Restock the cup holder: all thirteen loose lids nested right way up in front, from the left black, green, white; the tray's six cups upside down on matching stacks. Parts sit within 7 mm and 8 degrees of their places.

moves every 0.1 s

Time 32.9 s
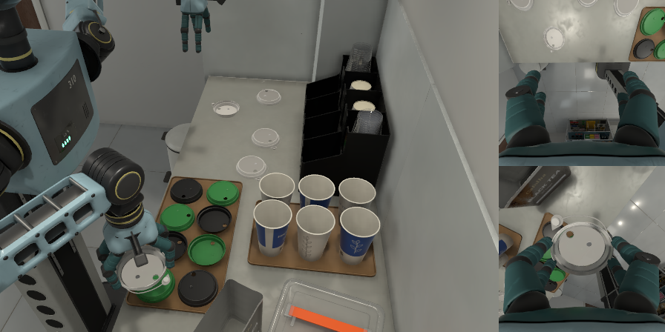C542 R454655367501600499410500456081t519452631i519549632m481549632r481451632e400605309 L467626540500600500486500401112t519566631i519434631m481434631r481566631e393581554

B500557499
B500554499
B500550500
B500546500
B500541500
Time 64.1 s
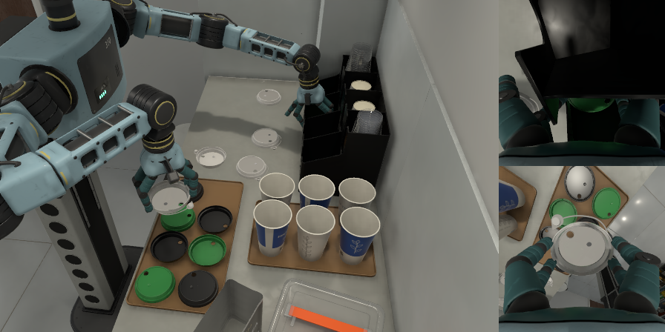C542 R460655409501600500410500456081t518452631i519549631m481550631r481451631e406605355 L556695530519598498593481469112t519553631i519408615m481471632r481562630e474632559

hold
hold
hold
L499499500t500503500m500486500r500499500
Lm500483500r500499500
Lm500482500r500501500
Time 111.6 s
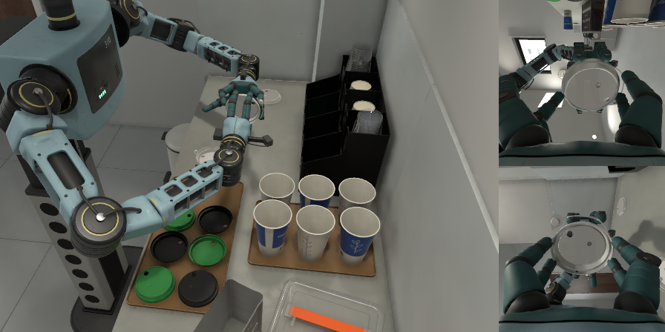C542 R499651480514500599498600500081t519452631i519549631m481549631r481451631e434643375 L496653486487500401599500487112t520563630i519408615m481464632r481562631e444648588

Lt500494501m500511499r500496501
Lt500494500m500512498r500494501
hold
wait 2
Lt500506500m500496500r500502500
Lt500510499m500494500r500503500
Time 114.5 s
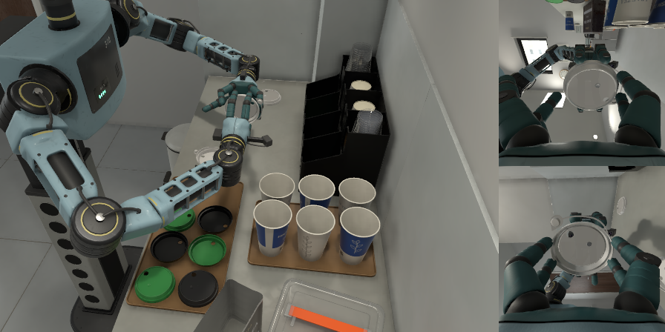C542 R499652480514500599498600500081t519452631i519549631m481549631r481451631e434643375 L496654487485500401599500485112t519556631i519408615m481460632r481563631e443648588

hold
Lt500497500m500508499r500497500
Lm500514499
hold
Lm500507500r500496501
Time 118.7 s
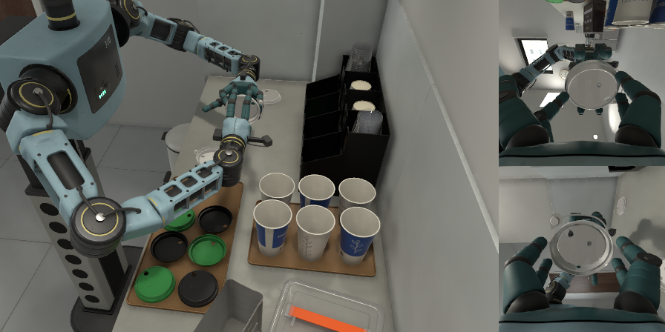C542 R499652480514500599498600500096t519443631i519556631m481556631r481444631e434643375 L496654487485500401599500485112t519554631i519408615m481472632r481563631e443648588

R497499484t500499500i500502500m500502500r500498500
R495500468
R492501456498500499500t500499500
R490503453494500498500 L498499501
R489507455489499496500 L500499510
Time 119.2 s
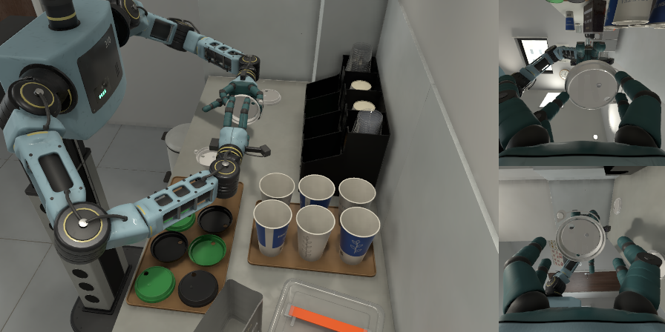C542 R497652468515502599499600498099t519442631i519558631m481558631r481442631e427641370 L496654487485500401599500485112t519554631i519408615m481472632r481563631e443648588

R489510458483498494500 L503500520501499500500
R489513461480498492500e485471480 L508501522506497498500
R489514462478497491500 L511502518513496495500
R489514462477497491500 L514502512518495492500
R488514461477496492500 L516502508520495491500
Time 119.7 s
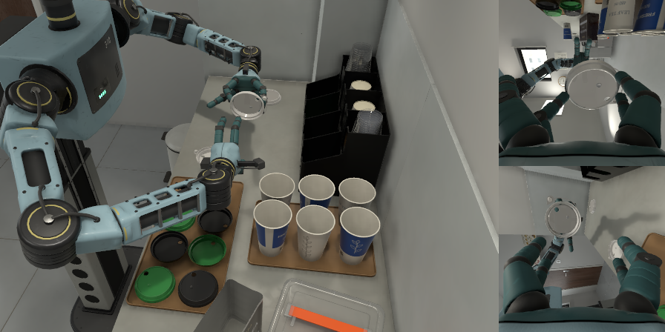C542 R493658452514526596510596472099t519442631i519558631m481558631r481442631e420630361 L499655494489511401599497489112t519554631i519408615m481472632r481562631e443643592

R488514461477495492500 L517502507521494491500
R488515462477495492500 L517502507522494490500
R489515463477494492500 L517502507522495491500
R489515463477494493500 L518502507522495491500
R489515463477493494500 L518502506523496491500
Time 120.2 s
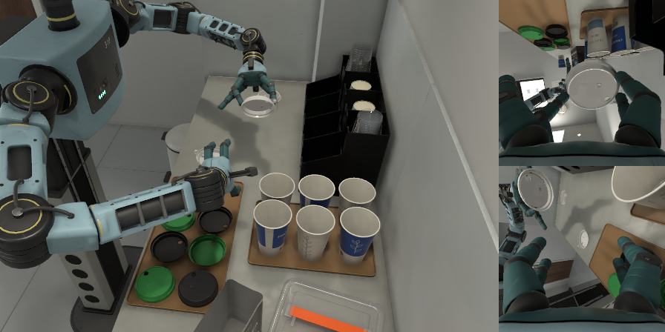C542 R489664437512553584522581445099t519442631i519558631m481558631r481442631e414623357 L507657497499540409599487493112t519554631i519408615m481472632r481562631e447635594

R488515463477492494500 L518502506523496491500
R488515463477492494500 L517502505523496491500
R488514463478491494500 L517503505523496491500
R489514463478491495500 L517503506523497491500
R489515464477490496500 L518503506523497492500
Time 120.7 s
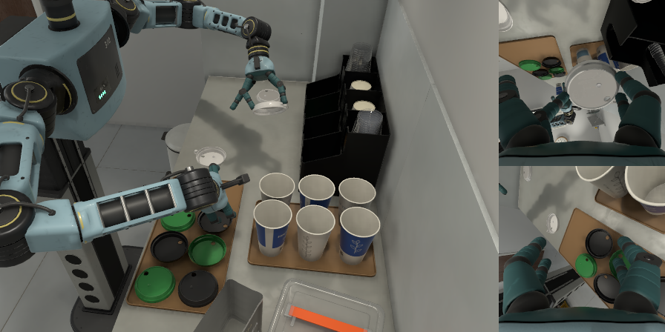C542 R484671421510575565535559427099t519442631i519558631m481558631r481442631e409619356 L514659499509566426597477492112t519554631i519408615m481472632r481562631e453630591

R489515464477490497500 L518502505523497492500
R489515464477490497500 L518503505524497493500
R489515464478489497500 L517503505524497493500
R488515464478489498500 L517503505524498493500
R488515464478488499500 L517503505524498493500
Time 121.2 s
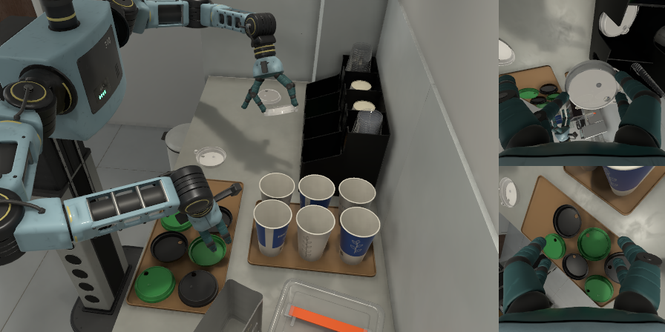C542 R480678406506591540548533419099t519442631i519558631m481558631r481442631e406618355 L522661502519585451595471487112t519554631i519408615m481472632r481562631e461627585

R488516464478488499500 L517503505524498494500
R488516465478488500500 L518503505524499494500
R489516465478488501500 L517504505524499495500
R489515466479488501500 L517504505524499495500
R490514469480489502500 L516504504523499496500
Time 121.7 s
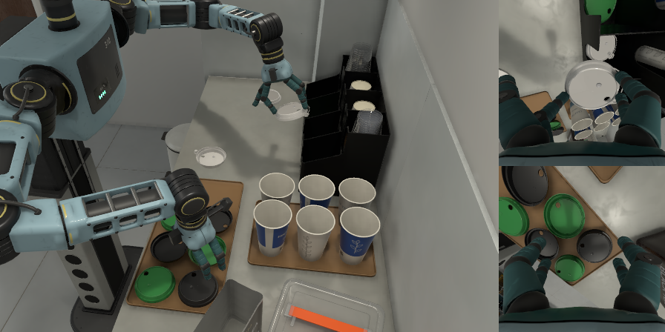C542 R476684392502599515560511421099t519442631i519558631m481558631r481442631e405617355 L529663504526594478593470479112t519554631i519408615m481472632r481562631e469624575

R492510478486492501500 L511503503517499497500
R495505489492496501500 L505501502
hold
L499500502502500499500
R499499501
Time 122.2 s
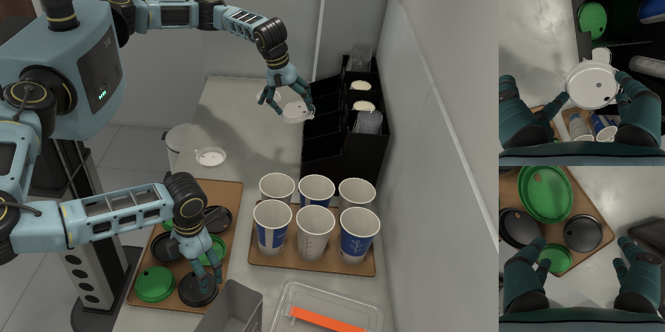C542 R474687385500600500567500425099t519442631i519558631m481558631r481442631e404618355 L533664505529596496592471475112t519554631i519408615m481472632r481562631e473622569

hold
hold
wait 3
R499499502 L499499502
hold
R499500502
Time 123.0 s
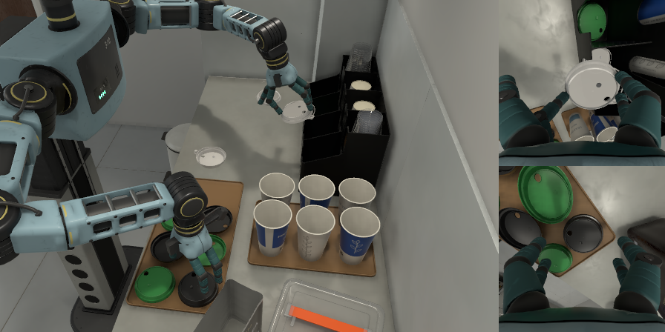C542 R474687385500600500567501425099t519442631i519558631m481558631r481442631e405618355 L533664505529596496592471475112t519554631i519408615m481472632r481562631e473622569

hold
hold
R499513500t500505500i500495500m500496500r500505500 L514503499500502500500
R499527498 L530507498500503500500
R499537498t500505500i500495500m500496500 L544511496501505500500
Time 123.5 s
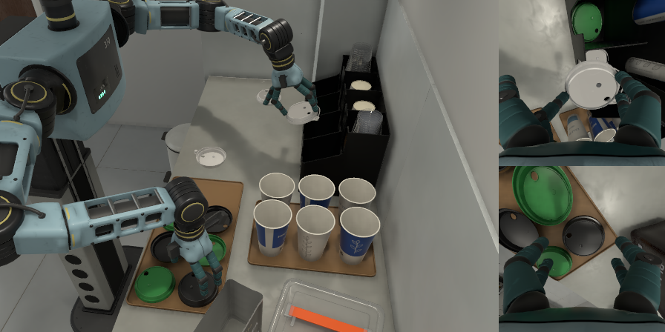C542 R474692385499600500567501425091t519447631i519554631m481555631r481446631e405619355 L539665505529596496592471473112t519554631i519408615m481472632r481562631e474622567

R500539498499500499500t500501500i500499500m500499500r500501500e508507502 L549516495501505500500
R499533499t500504501i500494501m500495501r500506501 L540527497501504499500
R499526500t500501500i500498500m500498500r500502500 L527539498501503499500
R498515501t500503500i500495500m500496500r500504500 L513548500
Rt500507501i500490501m500491501r500509501 L506550501500501500500
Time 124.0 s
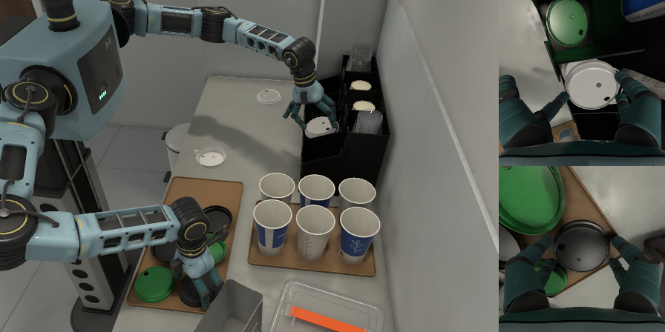C542 R474704384500600500567500425082t519450631i519549631m481550632r481450632e408621356 L552679503528596496591472468112t519554631i519408615m481472632r481562631e477625555

Rt500499500i500502500m500500499r500499500 L504546501501500507500
L504539501502500513500
Ri500506499m500504499r500495499 L502532500502500514500
R499500500 L500526500502500511500
L498517500
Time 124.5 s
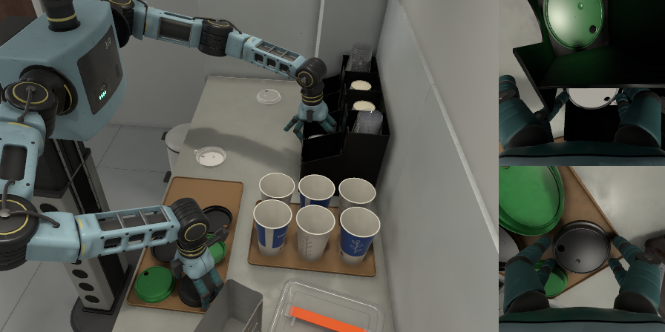C542 R474704384500600500567500425086t519449631i519552631m481551631r481449631e408621356 L553693503513599498594487467112t519554631i519408615m481472632r481562631e478628541

hold
L498503502
Lt500498501m500501499r500496500
Lr500502498
Lm500497500r500505498
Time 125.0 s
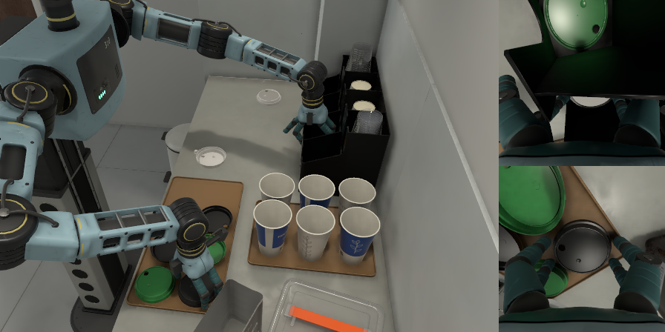C542 R474704384500600500567499425087t519449631i519552631m481551631r481448631e408621356 L553695503512599498594488467112t519552631i519408615m481473631r481558631e478629538

Lt500501500m500497500
Lr500502500
Lm500499501
Lm500501501
Lt500503500m500495500r500503500
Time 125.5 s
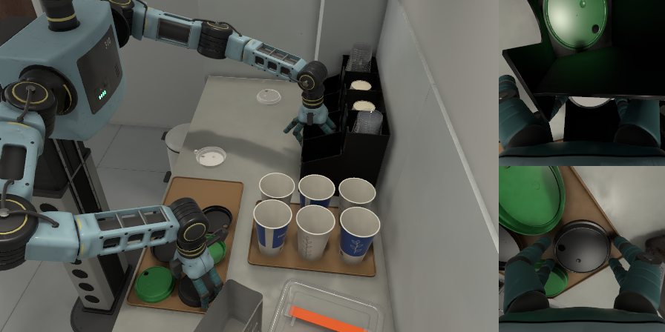C542 R474704384500600500567499425087t519449631i519552631m481551631r481448631e408621356 L553695503512599498594488467112t519553631i519408615m481471631r481561631e478629538

Lm500489500
hold
hold
hold
hold
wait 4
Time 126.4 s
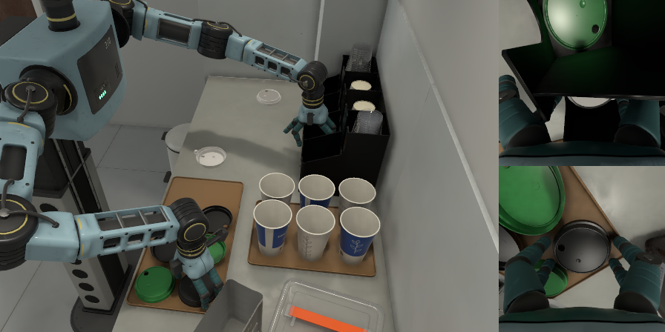C542 R474704384500600500567499425087t519449631i519552631m481551631r481448631e408621356 L553695503512599498594488467112t519556631i519408615m481461631r481564631e478629538

R499492501 L489496503
R499484501 L482494504
R499471501 L481498505
R499462502 L487503504
R499459501 L494506502
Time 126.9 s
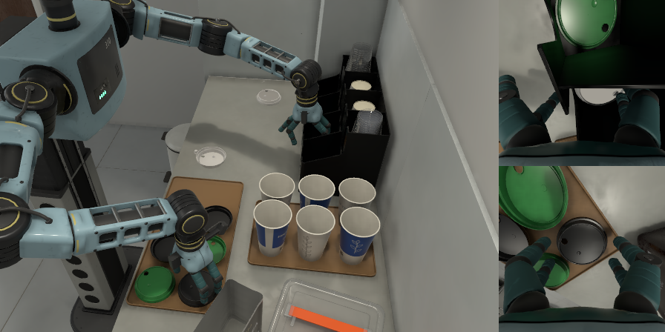C542 R474697384501600500567499425087t519449631i519552631m481551631r481448631e406619355 L549694504512599498594488467112t519556631i519408615m481461631r481564631e478630546

R500463500 L498506501
R500475500500500501500 L501503500
R499486501 L501501500
L501500500
L501500501t500501499
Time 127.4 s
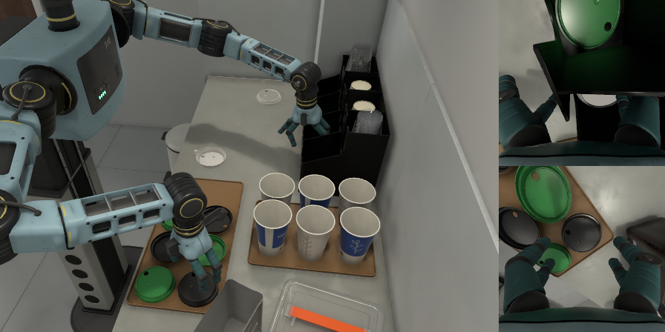C542 R474687384500600500567500425087t519449631i519552631m481551631r481448631e404617355 L549696504512599498594488467112t519555632i519408615m481461631r481564631e478631545

L500500501
L498500501
L496499501
L495499501
Lr500499501
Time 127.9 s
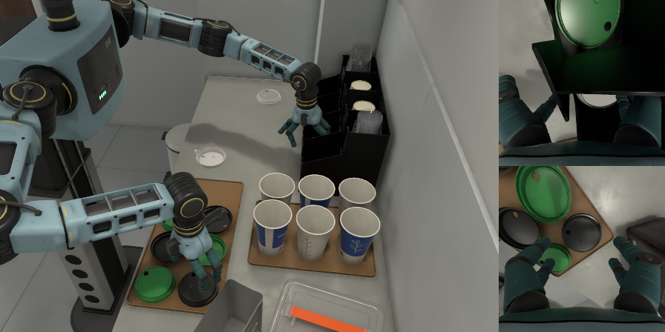C542 R474687384500600500567500425087t519449631i519552631m481551631r481448631e405617355 L549696504512599498594488467112t519557631i519408615m481461631r481564631e477631545

hold
Lt500499501
hold
Lr500499500
hold
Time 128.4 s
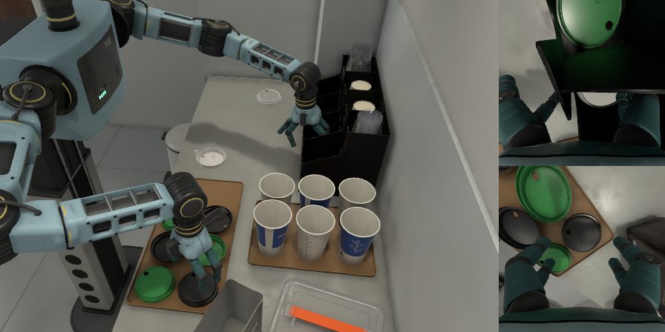C542 R474687384500600500567500425087t519449631i519552631m481551631r481448631e405617355 L549696504512599498594488467112t519556631i519408615m481461631r481563631e477631546

R500507501 L498493502500500498500r500498500
R500520500 L498480502499499496500t500500499
R500532500500499500500 L498469502499499491500r500500499
R499537501 L497464502498500486500r500501500
R498532501 L497467502498500486500
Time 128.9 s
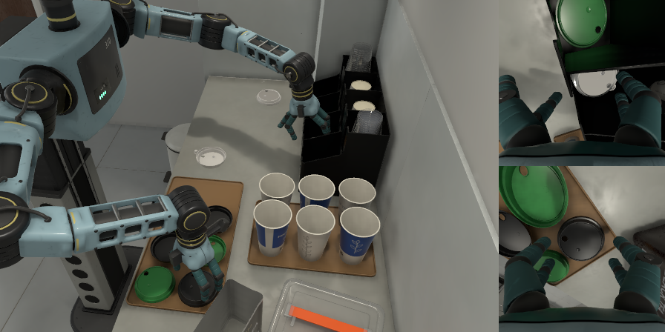C542 R474697384499600500567500426087t519449631i519552631m481551631r481448631e406619355 L549687504523597497592478468112t519556630i519408615m481461631r481563631e477629553

R498520501 L497478501t500500501
hold
hold
hold
L499499501
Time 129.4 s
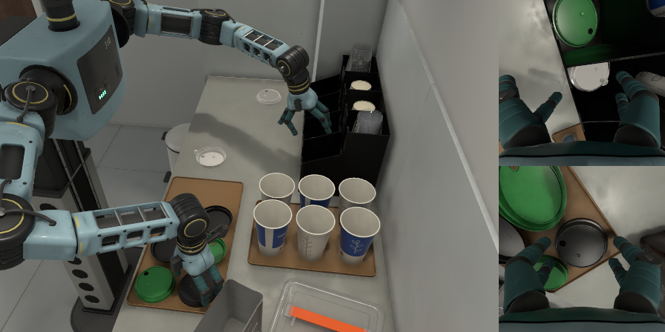C542 R474701384500600500567500426087t519449631i519552631m481551631r481448631e407621356 L548683504528596496591472468112t519556631i519408615m481461631r481563631e476628558

hold
R499504501 L499485501
R498510501 L499467499500500499500
R498512501 L498455493
L496454486
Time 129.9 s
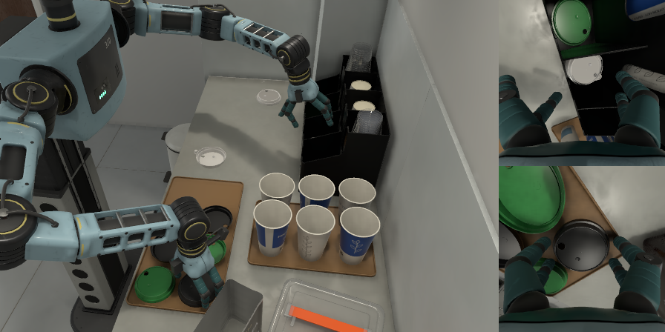C542 R474703384500600500567500426087t519449631i519552631m481551631r481448631e408622356 L548675504529596496590471468112t519556631i519408615m481460631r481563631e476625558

L495465485
hold
hold
hold
L499499501
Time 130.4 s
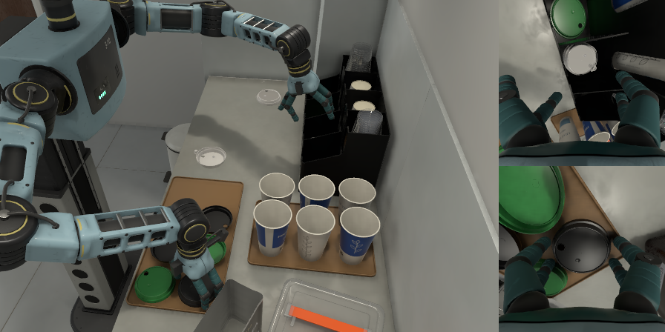C542 R474704384500600500567500426087t519449631i519552631m481551631r481448631e408622356 L548666499529596496590472468112t519556631i519408615m481460631r481563631e478621556

hold
hold
Rt500502500i500498500m500498500r500502500 L480496502
Rt500511500i500488500m500488500r500512500 L461496503499500499500
Rt500511500i500488500 L446509498497496497500
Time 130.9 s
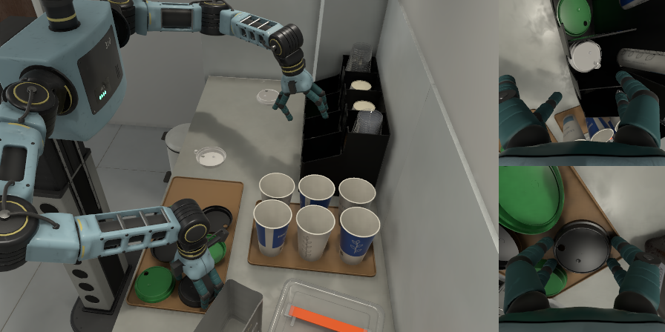C542 R474704384500600500567500426075t519455631i519546631m481546631r481454631e408622356 L541666499530595496590470469112t519556631i519408615m481460631r481563631e477621560

Rt500506500i500495500m500496500r500505500 L442528491496491495500
Ri500495500m500494500r500504500 L444547481494486494500
R500500501500501500500t500504500i500492500m500491500r500508500 L450558475492483493500
L459559475492484494500
L468552479492487495500
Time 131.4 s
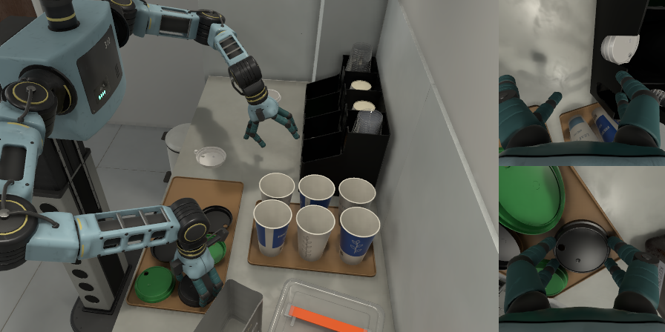C542 R474704384500600500567500425070t519457631i519543631m481543631r481456631e408622356 L522684492540592495591460489112t519556632i519408615m481460631r481563631e472632566

L479534487495492496500
R499498501 L488518494497496498500
R499492501
R499483500
R499468500t500506500i500492500m500491500r500509500
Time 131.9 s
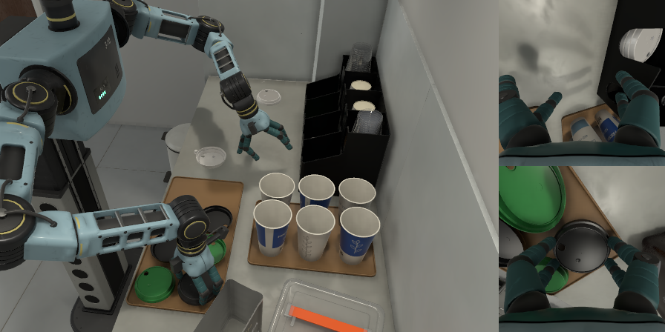C542 R474702384500600500567500425070t519457631i519543631m481543631r481456631e407621356 L518691489542591494590458496112t519556632i519408615m481460631r481563631e470637565

R499456500
R499451501
R499455501
R499469501 L499500501
hold
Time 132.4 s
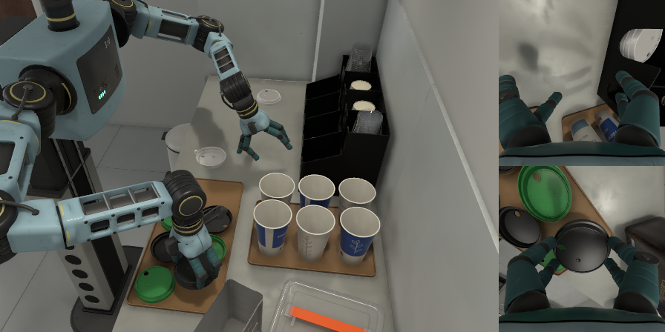C542 R474685384500600500567500425070t519457631i519543631m481543631r481457631e404617355 L518691489542591494590458495112t519556632i519408615m481460631r481563631e470637565

hold
hold
hold
Lt500493500m500508500r500497500
R499499501 L499499501t500484500m500513501r500491502
Lm500510502r500491502
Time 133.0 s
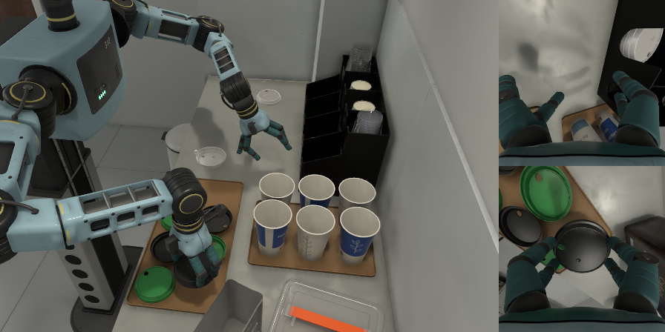C542 R474684384500600500567500425070t519457631i519543631m481543631r481457631e404617355 L518691489542591494591458495112t519552632i519408615m481464631r481561631e470637565

Lm500510501r500491501
Lm500511500r500493500
Lm500512500r500494500
Lm500512499r500494499
Lm500512499r500494499
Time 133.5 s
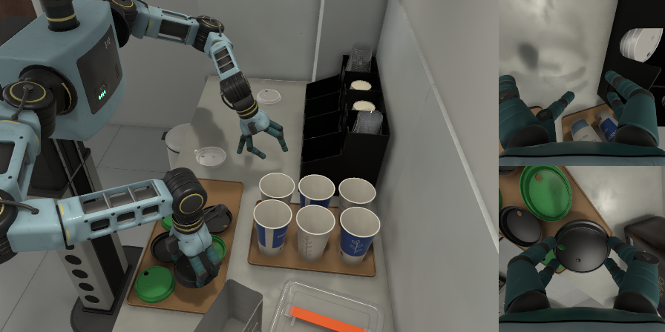C542 R474684384500600500567500425070t519457631i519543631m481543631r481457631e404617355 L518691489542591494591458495112t519540632i519408615m481482633r481548633e470637565

Lm500509499r500494499
Lm500506499r500494499
hold
R499499501
hold
hold
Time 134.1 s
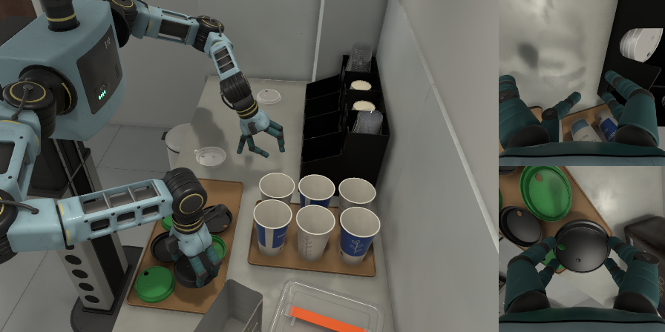C542 R474684384500600500567500425070t519457631i519543631m481543631r481457631e404617355 L518691489542591494591458495112t519540632i519408615m481491631r481541631e470637565

L502485508502503502500
L506469516504507504500
L510454523506511506500
L512447526506514507500
L518447527507515508500
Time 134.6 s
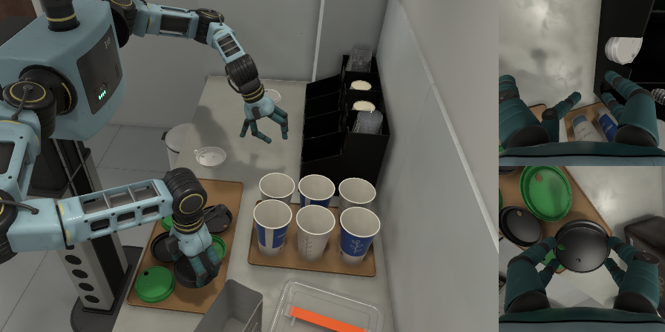C542 R474684384500600500567500425070t519457631i519543631m481543631r481457631e404617355 L521680495537593495592463484112t519540632i519408615m481492631r481540631e471631569

L525450525506514508500
L537463519504510506500
L546476513
L553488508501503501500
L556496505
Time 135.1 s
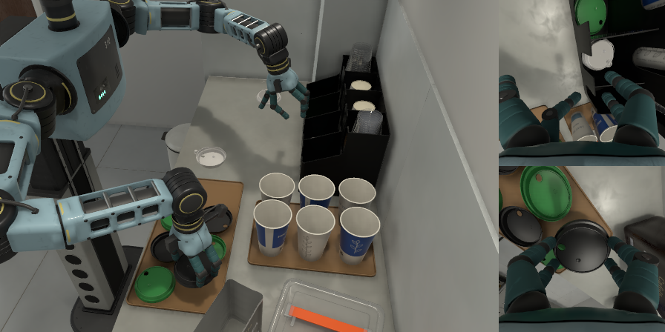C542 R474684384500600500567500425070t519457631i519543631m481543631r481457631e404617355 L536666502528596496591472470112t519540632i519408615m481492631r481540631e474623565

L555504504
L550513503
L535526502
L519539502
L507548502
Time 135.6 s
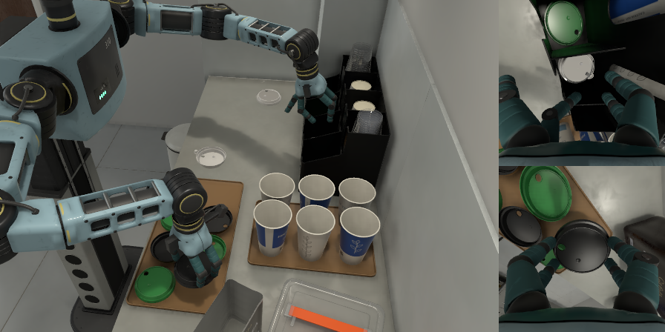C542 R474684384500600500567500425070t519457631i519543631m481543631r481457631e404617355 L554672503528596495591472470112t519540632i519408615m481492631r481540631e478623553

L501550502
L499544501
L498536501
L499526501
L499517501
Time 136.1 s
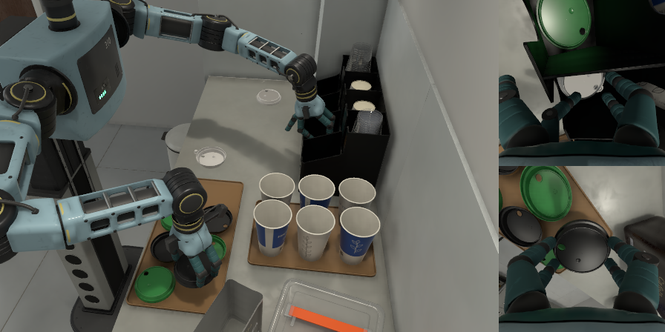C542 R474684384500600500567500425070t519457631i519543631m481543631r481457631e404617355 L554688503529596496591471470112t519540632i519408615m481492631r481540631e477630551

L498511501
L497507501
L497504501
L496503501
L496502501
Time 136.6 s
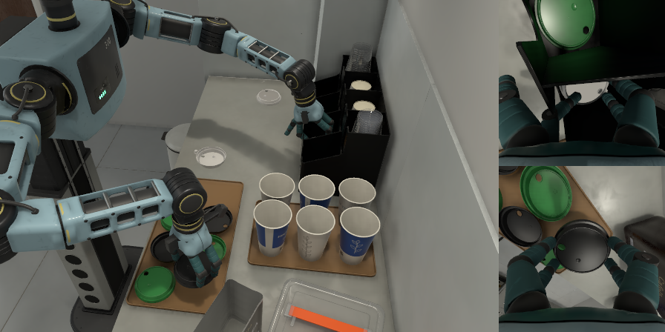C542 R474684384500600500567500425070t519457631i519543631m481543631r481457631e404617355 L554692503529596496591471470112t519540632i519408615m481492631r481540631e477631551

L496502501
hold
Lm500497501
Lm500497501
hold
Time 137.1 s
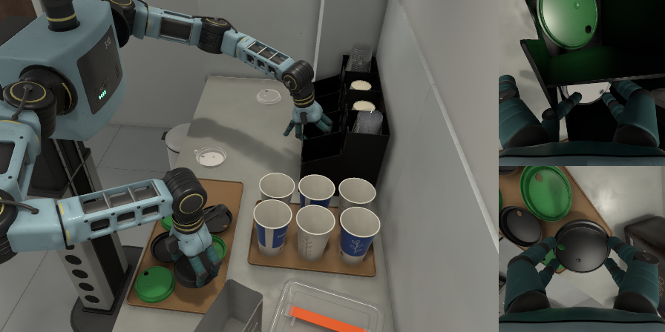C542 R474684384500600500567500425070t519457631i519543631m481543631r481457631e404617355 L553693503529596496591471470112t519540632i519408615m481493631r481540631e476631552

hold
L499491501m500497501
L499481501
L499466501m500499501
L498455501m500501500
